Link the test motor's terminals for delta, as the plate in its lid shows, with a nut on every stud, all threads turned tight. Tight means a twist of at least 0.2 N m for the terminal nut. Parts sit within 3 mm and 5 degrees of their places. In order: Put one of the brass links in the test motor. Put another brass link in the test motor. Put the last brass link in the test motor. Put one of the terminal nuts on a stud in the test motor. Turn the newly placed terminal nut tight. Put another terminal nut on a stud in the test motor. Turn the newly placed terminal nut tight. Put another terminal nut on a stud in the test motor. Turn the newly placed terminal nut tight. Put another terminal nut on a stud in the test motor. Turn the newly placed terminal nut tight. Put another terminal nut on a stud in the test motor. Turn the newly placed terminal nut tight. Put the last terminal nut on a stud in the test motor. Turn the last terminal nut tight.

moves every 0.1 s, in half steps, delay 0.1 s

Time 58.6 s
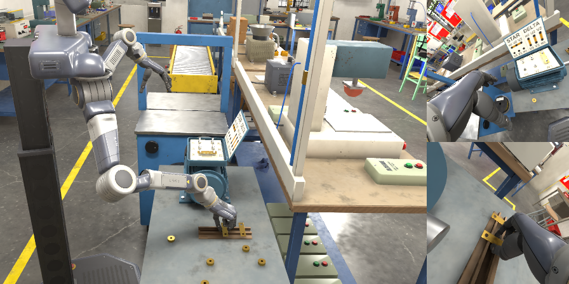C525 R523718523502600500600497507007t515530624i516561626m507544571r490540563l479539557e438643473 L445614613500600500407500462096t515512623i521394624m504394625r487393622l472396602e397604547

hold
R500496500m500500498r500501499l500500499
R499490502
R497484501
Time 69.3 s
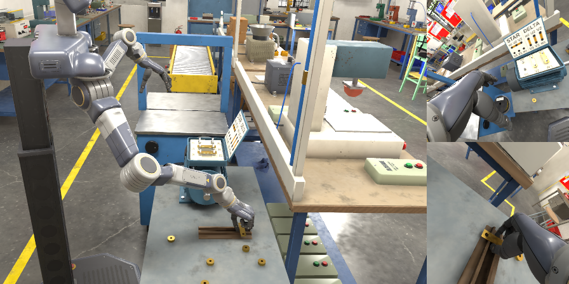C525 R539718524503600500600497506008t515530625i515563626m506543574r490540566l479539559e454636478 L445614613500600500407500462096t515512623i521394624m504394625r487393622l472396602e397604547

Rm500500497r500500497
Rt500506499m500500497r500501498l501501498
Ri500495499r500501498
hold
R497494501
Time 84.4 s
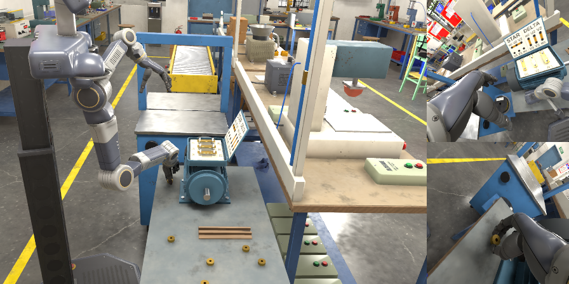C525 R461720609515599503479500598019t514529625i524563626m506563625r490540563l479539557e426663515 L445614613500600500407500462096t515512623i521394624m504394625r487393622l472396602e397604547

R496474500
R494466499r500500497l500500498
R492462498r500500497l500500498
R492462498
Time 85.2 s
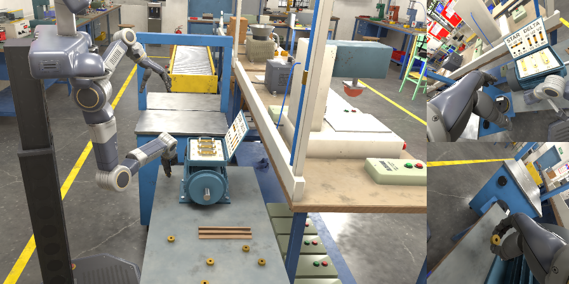C525 R459710609515599503479500598018t514529625i524563626m506563625r490541558l479540553e424663515 L445614613500600500407500462096t515512623i521394624m504394625r487393622l472396602e397604547

Rr500501499l500501499
hold
R500484496498494499500
R504458484500484500500t503514496r500502499
R510432474500472500500
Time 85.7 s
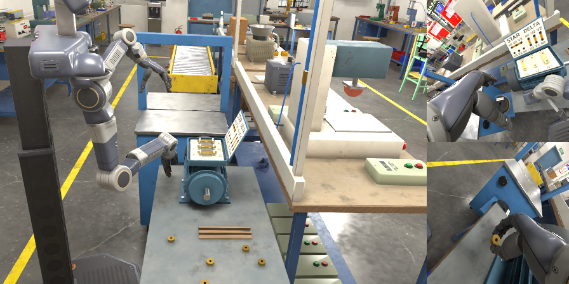C525 R459709608515599503477501597018t515529625i524563626m506563625r490542556l478542551e425663515 L445614613500600500407500462096t515512623i521394624m504394625r487393622l472396602e397604547

R514414467500464500500e551486490
R518406464500458500500
R521404462500456500500
R523402463500456500500
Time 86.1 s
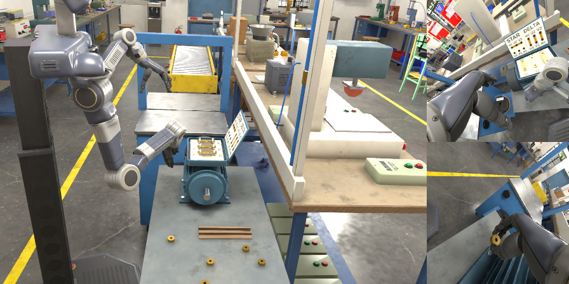C525 R463692602514599507454500589018t515529625i524563626m506563625r490543556l478542551e434661513 L445614613500600500407500462096t515512623i521394624m504394625r487393622l472396602e397604547

R525402464497454501500
R529404464497454501500
R535406462499452502500
R540410461500452500500e591428498
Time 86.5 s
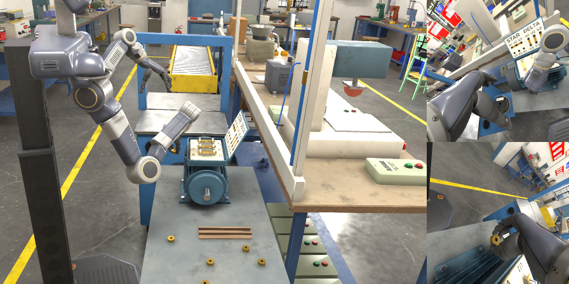C525 R468671594511599511427501568018t515529625i524563626m506562625r490543556l478542551e452652513 L445614613500600500407500462096t515512623i521394624m504394625r487393622l472396602e397604547

R547414457500452500500e596408485
R556424453499450502500e591394477
R564438451499450502500e578386479
R568460456500454500500e559396485
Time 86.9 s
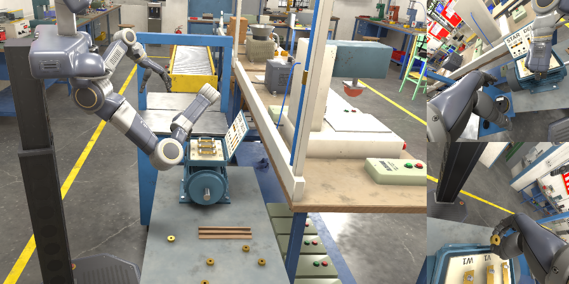C525 R479653584506599514407501536018t515529625i524563626m506562625r490543556l478542551e471634510 L445614613500600500407500462096t515512623i521394624m504394625r487393622l472396602e397604547

R564488463500458500500e541414496
R553512475500466500500e528436504
R537524486498472499500e518454512
R520528497498480499500e509472512
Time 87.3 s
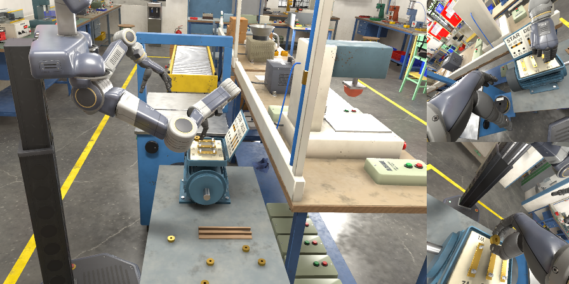C525 R493650575501599516400500506018t515529625i524563626m506562625r490543556l478542551e481615508 L445614613500600500407500462096t515512623i521394624m504394625r487393622l472396602e397604547

R505526503e505486507
R499518502501498498500e502496501
R497506501501498498500
Rt501514496
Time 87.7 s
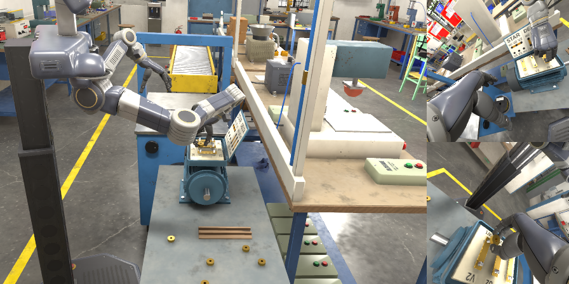C525 R496655575500599515400500497018t515529625i524563626m506562625r490543556l478542551e482611509 L445614613500600500407500462096t515512623i521394624m504394625r487393622l472396602e397604547

hold
hold
hold
R495504504
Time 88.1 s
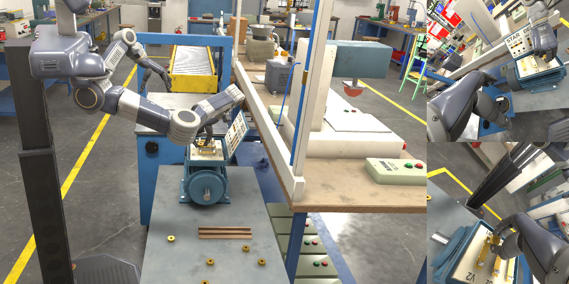C525 R496655575500599516400500496018t515530624i524563626m506563625r490543556l478542551e482611509 L445614613500600500407500462096t515512623i521394624m504394625r487393622l472396602e397604547

R494510503e502494501
R495510502e504486497
R497508501e503490499
R497510501e501500503
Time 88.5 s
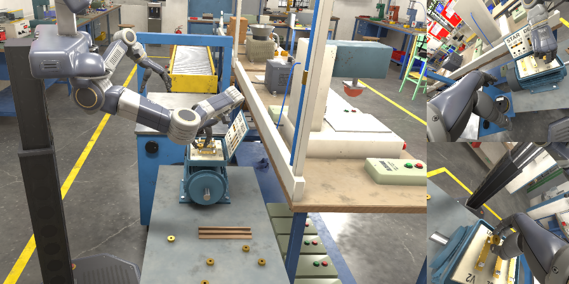C525 R495657575500599516400501496018t515530624i524563626m506563625r490543556l478542551e483610509 L445614613500600500407500462096t515512623i521394624m504394625r487393622l472396602e397604547

R497510501e499504502
R497508501
hold
hold
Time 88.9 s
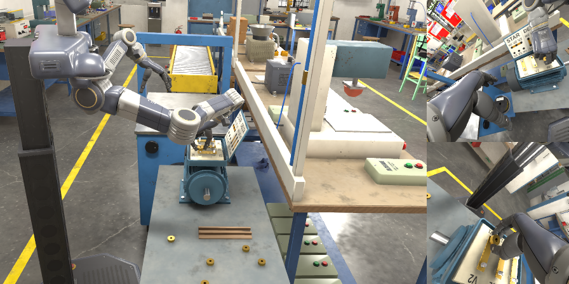C525 R496659575500599516400500496018t515530624i524563626m506563625r490543556l478542551e482610509 L445614613500600500407500462096t515512623i521394624m504394625r487393622l472396602e397604547

hold
R496500503
R496504503500508500500
R496504503500550500500
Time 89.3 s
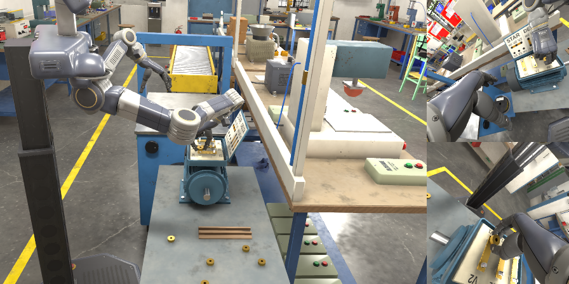C525 R495660575500599516400501496018t515530624i524563626m506563625r490543556l478542551e482610509 L445614613500600500407500462096t515512623i521394624m504394625r487393622l472396602e397604547

R495502502500594500500e471534417
R493502501500616500500
R495502502500620500500e448540405
R494500503500616500500
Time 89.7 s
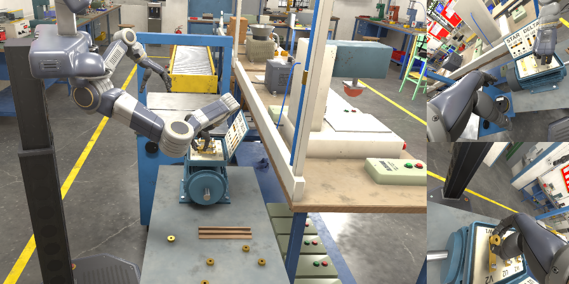C525 R495660575509599512414501552018t514529624i524563626m506562625r490543556l478542551e476617494 L445614613500600500407500462096t515512623i521394624m504394625r487393622l472396602e397604547

R495500504500610500500
R495500504500604500500e454536456
R495500504501600498500e460542478
R495500504501596498500
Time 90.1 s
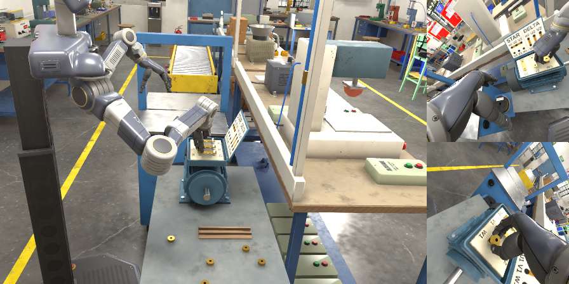C525 R495660575515599502480501598018t514529624i524563626m506562625r490543556l478542551e466623481 L445614613500600500407500462096t515512623i521394624m504394625r487393622l472396602e397604547

R495500504500596500500
R495500504500596500500t505514496i499492498
R495500504500602500500
R496500503498608499500
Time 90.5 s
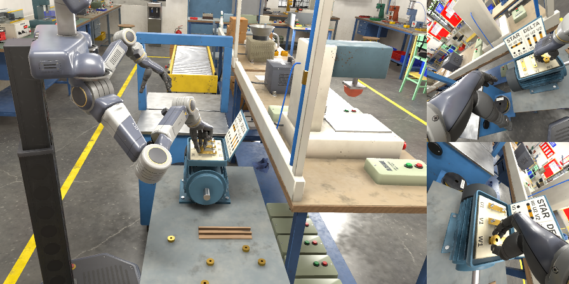C525 R495660575512599492550501587018t513529624i524563626m506563625r490543556l478542551e463631483 L445614613500600500407500462096t515512623i521394624m504394625r487393622l472396602e397604547

R497500505498612499500
R497500505498614499500e534504611
R495500504498584499500t502507499i499496499m500498499
R495500504498538499500t501500500i500501500m500501500
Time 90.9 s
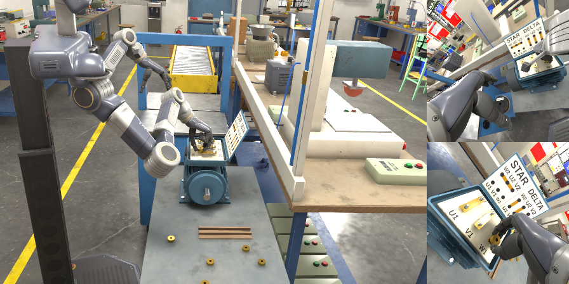C525 R495660575502599486598501522018t514529624i524563626m506563625r490543556l478542551e468636503 L445614613500600500407500462096t515512623i521394624m504394625r487393622l472396602e397604547

R494500503500478500500t500499500i500502500m500501500e500496479
R493502501502422501500t501497500i500503500m500502500
R494500499503394502500t501496500i500504500m500503500e473486389
R495498497504390505500t501495500i500506500m500504500r500498502l500499501
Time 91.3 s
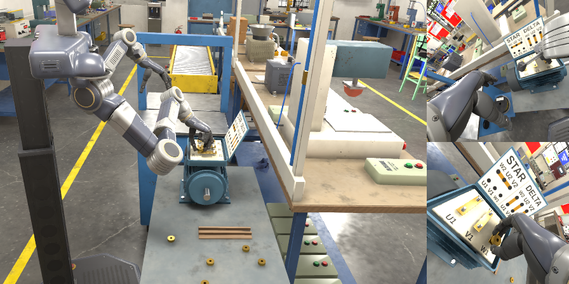C525 R495661576504599486595501532023t514527625i524565626m506566626r490543556l478542551e468635500 L445614613500600500407500462096t515512623i521394624m504394625r487393622l472396602e397604547

R496498495504394505500t501498500i500504500m500504500r500499503l500499503
R498498499504400505500m500502500r500498506l500499503
R500498500504404505500l501499505
R501498498503404504500
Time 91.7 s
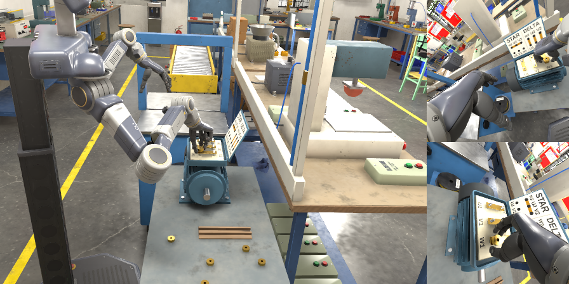C525 R495661575508599494543502590031t515524625i524570626m506570625r490542559l478540554e463629482 L445614613500600500407500462096t515512623i521394624m504394625r487393622l472396602e397604547

R501498498502404505500r500500502l500500503
R500498500499400506500r500500502l500500502
R500498500499392506500i499499500r500500502l500499502
R499498502499384506500i499499499r500500502l500500501e559460583
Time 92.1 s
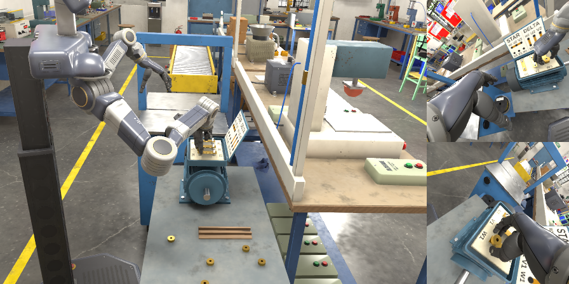C525 R495661575506600500472502596031t515524625i524570626m506570625r490541563l478540558e468623484 L445614613500600500407500462096t515512623i521394624m504394625r487393622l472396602e397604547

R498498503497382505500r500500502l501500501
R500498504496382503500t500506500i500494500m500495500r500499502
R498498503495380502500i500496500e539448615
R496496503496404500500i500495500m500495500e527446591
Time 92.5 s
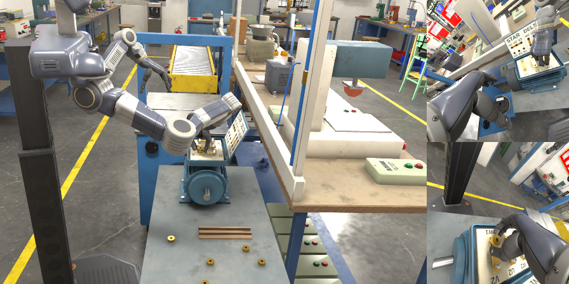C525 R496661575501600502408500540028t515525625i524568625m506569625r490541566l479539559e480614504 L445614613500600500407500462096t515512623i521394624m504394625r487393622l472396602e397604547

R496496503497452501500t500504499i500499499m500499499r500500499
R496500500498486499500t500509497i500497499m500498498r500500498l500500498
R497500498t501511496i499496498m500497498r500500497
Rt501512497i499496499r500500497l500500497
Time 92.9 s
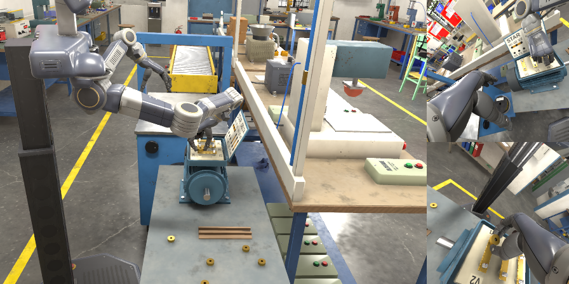C525 R495661576500600500400500496021t515528624i524564625m506564624r490540565l479539559e484607516 L445614613500600500407500462096t515512623i521394624m504394625r487393622l472396602e397604547

R497498501498522499500t503517495i499493498m500495498r500500497
R496500500498570499500t504522493i499490497m499492497r500500497l501500498
R497500498501606498500r500500497l501501498e478534403
R495498497501618498500t504523493i498489497r500500497l500501498
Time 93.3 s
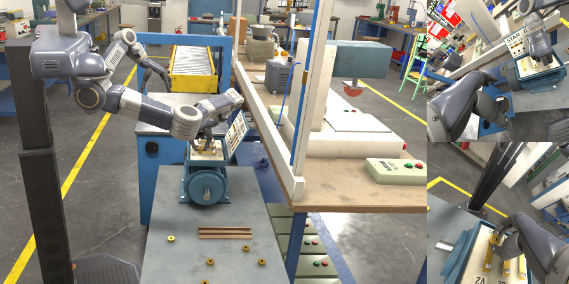C525 R496661576501600499402501519018t514530624i524564625m506562623r490540562l479539556e483610511 L445614614500600500407500462096t515512623i521394624m504394625r487393622l472396602e397604547

R494500499500620500500r500500497l500500498e455538395
R494500499500620500500t505521493i499490497l500500498
R493500501500616500500t505519494i499491497m500494498r500501498l500501498e449524414
R493498501502606501500t505515495i499493498m501495498
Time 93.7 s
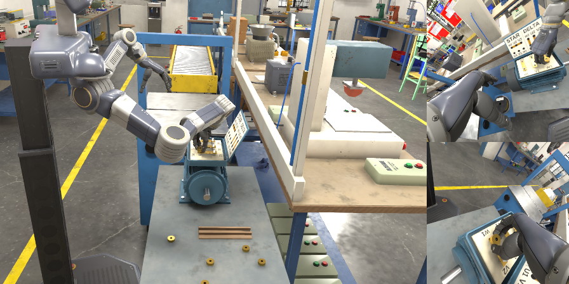C525 R496661575501600498453502588017t513531624i523564625m505562624r491540558l479540553e474617488 L445614613500600500407500462096t515512623i521394624m504394625r487393622l472396602e397604547

R492498502502598501500t505514496m501496499l500501499e461522455
R492500502501594498500t505512497i499494499r499501499l500501499
R491500504501592498500
R491500504500592500500t505511497r499501499
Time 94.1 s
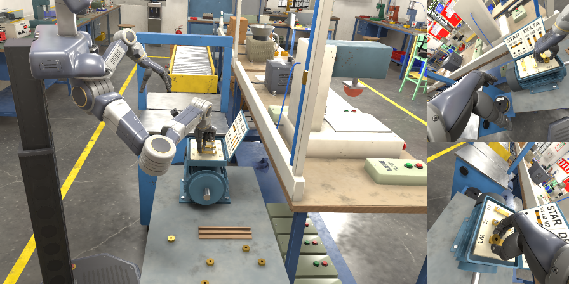C525 R496661575499600499527501596018t514530624i523564625m506563624r490541557l478542552e466621478 L445614613500600500407500462096t515512623i521394624m504394625r487393622l472396602e397604547

R493500505500596500500t505510497i499494498m500496499r500502499
R493500505500600500500t505509498i499495498m500497499
R493500505500606500500t504508498
R493498508499608497500t503507498i499496499e528530602
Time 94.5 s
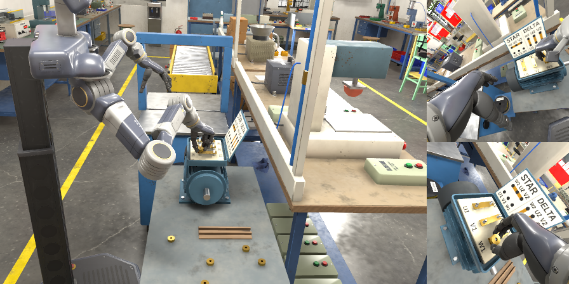C525 R496661575498600500588502547019t515530624i523564625m506563624r490543556l478542551e467630489 L445614613500600500407500462096t515512623i521394624m504394625r487393622l472396602e397604547

R493498508499574497500t501503500i500498500m500499500e521514573
R494498506501522498500t500499500i500501500m500501500
R495500504500460500500t501498500i500502500m500502500
R496500503500410500500t501497500i500503500m500503500e480478418
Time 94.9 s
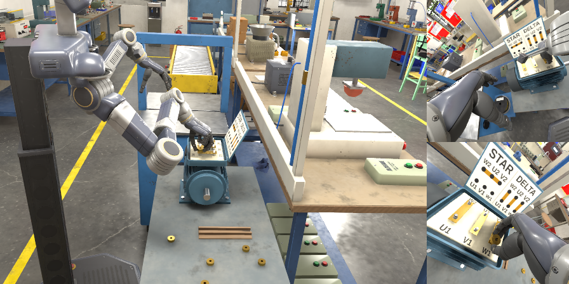C525 R495661575499600501600501507021t513529624i523565625m506564625r490543556l478542551e469632498 L445614613500600500407500462096t515512623i521394624m504394625r487393622l472396602e397604547

R496498500500394500500t500497500i500504500m500503500
R496498500501398498500i500502500
R497498501501402498500
R499498502500406500500t500499500r500499501l500499501
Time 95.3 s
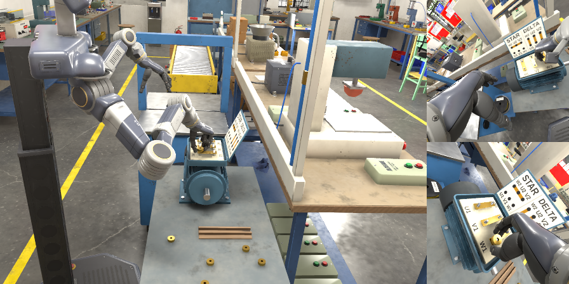C525 R495661575499600499564501576028t514525624i523569625m506568625r490543556l478542551e465624479 L445614613500600500407500462096t515512623i521394624m504394625r487393622l472396602e397604547

R501496503502408501500t501499500r500498503l500500502
R502496501502408501500r500498503l500500503
R500498500502406501500i500501500m500501500r500499506l500500503
R496498503502400501500l501498505
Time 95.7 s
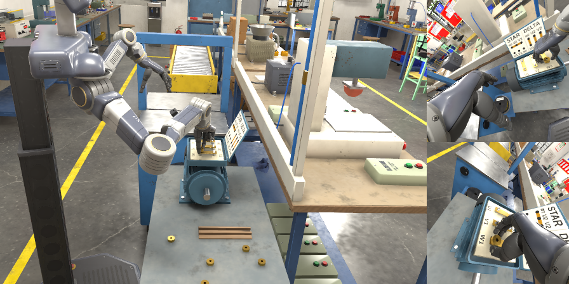C525 R495661575499600498509502600029t515525624i523569625m506568625r490541558l478542553e467619479 L445614613500600500407500462096t515512623i521394624m504394625r487393622l472396602e397604547

R496498503501390498500r500499503l500499503e548478570
R498498503501384498500r500499503
R498498503500382500500r500500502l500500502e549464601
R496500503500380500500t500505500i500496500m500496500r500500503l501499503
